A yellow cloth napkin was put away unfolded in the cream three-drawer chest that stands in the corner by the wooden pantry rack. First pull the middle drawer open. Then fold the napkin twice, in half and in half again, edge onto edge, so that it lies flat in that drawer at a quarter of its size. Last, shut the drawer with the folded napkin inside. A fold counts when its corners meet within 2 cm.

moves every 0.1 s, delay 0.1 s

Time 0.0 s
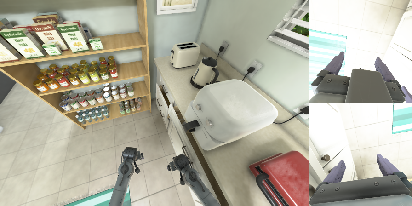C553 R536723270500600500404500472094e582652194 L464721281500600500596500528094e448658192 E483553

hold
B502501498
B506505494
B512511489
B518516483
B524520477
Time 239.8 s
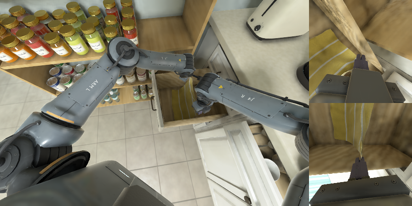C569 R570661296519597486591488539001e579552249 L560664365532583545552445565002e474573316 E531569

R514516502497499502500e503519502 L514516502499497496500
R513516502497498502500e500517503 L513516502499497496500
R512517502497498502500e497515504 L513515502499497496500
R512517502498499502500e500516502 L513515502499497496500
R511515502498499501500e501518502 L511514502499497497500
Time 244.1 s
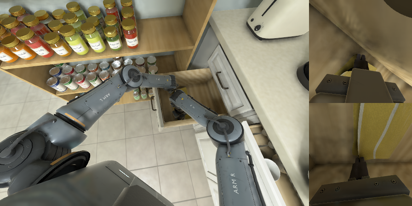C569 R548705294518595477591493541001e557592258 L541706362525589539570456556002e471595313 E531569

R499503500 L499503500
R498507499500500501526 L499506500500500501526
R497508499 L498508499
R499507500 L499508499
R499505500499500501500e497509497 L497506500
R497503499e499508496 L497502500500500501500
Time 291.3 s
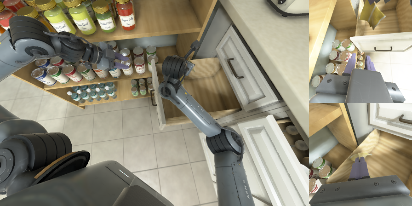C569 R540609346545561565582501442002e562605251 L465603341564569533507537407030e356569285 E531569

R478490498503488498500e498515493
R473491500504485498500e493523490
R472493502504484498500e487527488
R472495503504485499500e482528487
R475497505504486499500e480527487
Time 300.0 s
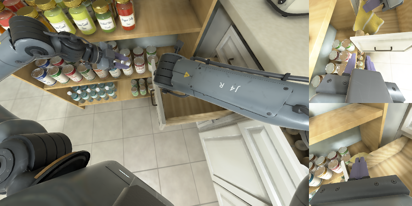C569 R519603348518551584598501478002e559530250 L465603341564569533507537407030e356569285 E531569

hold
R503502500499502500500
R507504499499505501500
R511507497498509501500
R516510496496513501500
R518513496496515502500
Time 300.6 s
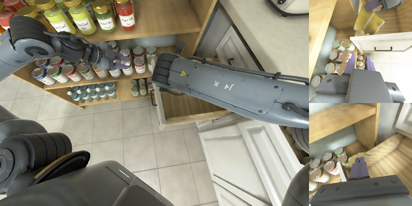C569 R524607347528555579594501465002e556533252 L465603341564569533507537407030e356569285 E531569

R518515497496515502500
R515519498496513501500
R511523500497510501500
R508525502498507501500e489515508
R506527502498505501500
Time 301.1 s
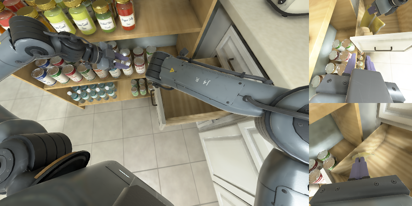C569 R532618346543560567584501446002e551541257 L465603341564569533507537407030e356569285 E531569

R504528502498505501500
R504528503499505501500
R505527503499505501500
R505526501498505501500e498523505
R507524497498505501500e503523504
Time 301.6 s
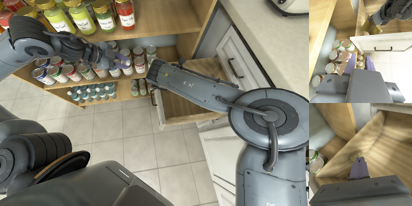C569 R535633348548563561578501438002e547552261 L465603341564569533507537407030e356569285 E531569

R509521493499505501500e507518501
R510517488499505502500
R512515485499505502500
R512514484499506502500
R512514484499507502500
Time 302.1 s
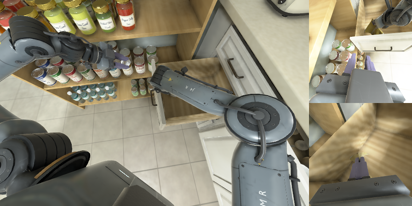C569 R540643341551566555572502431002e552559261 L465603341564569533507537407030e356569285 E531569

R513514483499508502500e505502498
R513514483499509503500e505502498
R513514483499510505500e508506499
R513515483499512506500e510509498
R513513484499512506500e511508497
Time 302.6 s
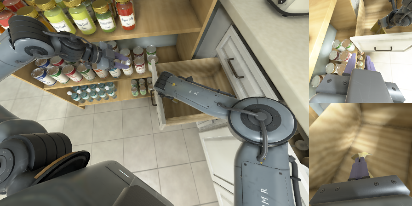C569 R548651331555571544558506419002e556563261 L465603341564569533507537407030e356569285 E531569

R511512486499511506500e509507498
R508509489499508504500e504502499
R505505493500505502500e501497499
R502503497
hold
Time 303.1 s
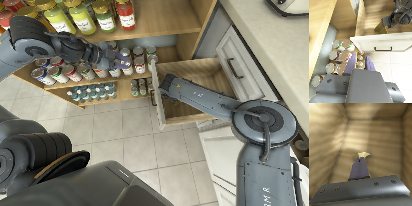C569 R551655326555575537546509412002e558564260 L465603341564569533507537407030e356569285 E531569

R500500500
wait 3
L506500501498500501540
L515500504496499503500
L527500508494498504500
L536500510491497505500
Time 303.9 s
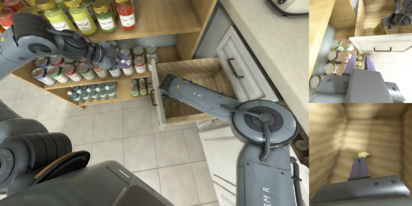C569 R551655326555575537547509412002e558564260 L472603343561573529507532406042e362567295 E531569

L542500510489497506500
L545500511489497506500
L545501511489497507500
L545503510490497508500
L544509509492497508500e558481526
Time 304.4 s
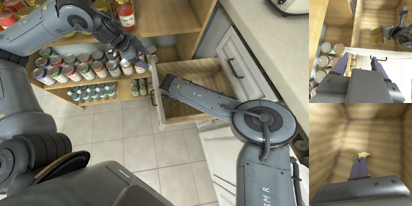C569 R551655326555575537547509412002e558564260 L494604348551584517509514401070e393560319 E531569

L542515508494498508500e555474517
L540520508496498509500e557478513
L539524507497499510500e561484510
L537527506497499510500e560486505
L533529505497499510500
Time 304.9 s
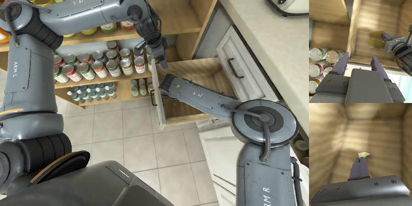C569 R551655326555575537547509412002e558564260 L519616353533594509511505401070e425549326 E531569

L526535503497500511500
L520541500496500511500
L515542499496500510500e547509494
L511539499497500510500e543507491
L507528500498499507500e534507492
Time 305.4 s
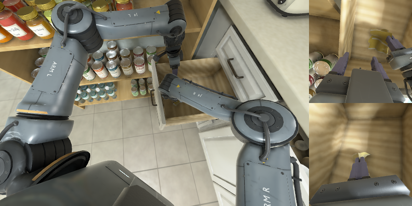C569 R551655326555575537547509412002e558564260 L529635353515599502511501401070e454553323 E531569

L504518500499499504500e521508495
L502509500500500502500
hold
hold
hold
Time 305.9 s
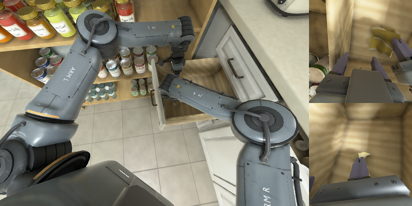C569 R551655326555575537547509412002e558564260 L531642353509600501511500401070e460555322 E531569

hold
hold
L499499501
hold
L500500500
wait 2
R500502499500500501500
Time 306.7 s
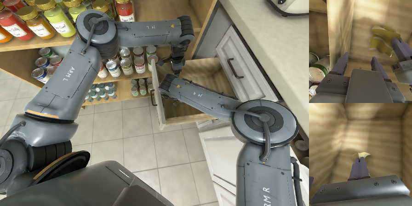C569 R551655326555575537547509412002e558564260 L530642353509600501511500401070e459555322 E531569

R499504498501499502500
R499508495501497504500
R499512493501496505500
R499513492500499505500
R498513490499502506500
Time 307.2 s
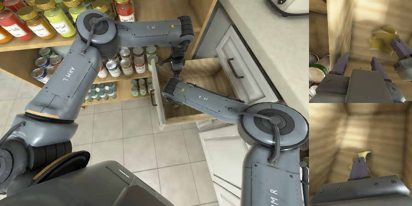C569 R551660323549578539549513414002e564565258 L531642353509600501511500401070e459555322 E531569

R495513488498507506500
R496513486496512505500
R496512486495514505500e489506505
R496510488496513504500e488501505
R497506491497509503500e491500504
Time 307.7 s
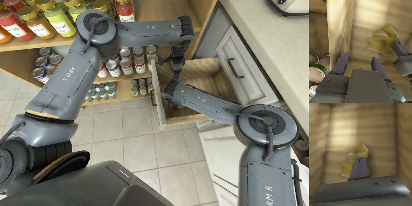C569 R548668316547585524528511405002e562569259 L530642353509600501511500401070e459556322 E531569

R499505494498506502500
hold
R500500499499501500500
hold
hold
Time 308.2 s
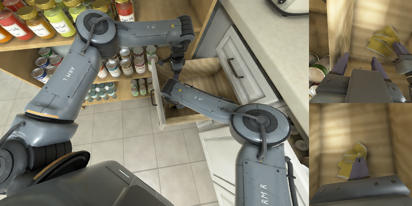C569 R548668315547586520524510403002e561569260 L530642353509600501511500401070e459555322 E531569

R499501499500502501500
R500502497499505501500e494498502
R500503495498509501500e490497503
R500503494498513502500e491501504
R499505492497515502500e490507502
